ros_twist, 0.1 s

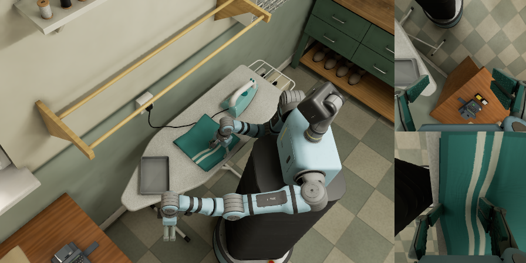R 296 -234 902, 4 3 -100, 70 -71 1, 77. L 552 212 1077, 0 0 -100, 0 100 0, 120. Camera 568 733 2571, -8 -54 -84, -100 4 7

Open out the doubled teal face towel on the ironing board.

right_twist: {linear: {x: -0.004, y: 0.002, z: 0.010}, angular: {x: 0.00, y: 0.00, z: 0.00}}
right_gripper: {position: 0.068}
left_twist: {linear: {x: 0.000, y: 0.000, z: 0.000}, angular: {x: 0.00, y: 0.00, z: 0.00}}
left_gripper: {position: 0.120}
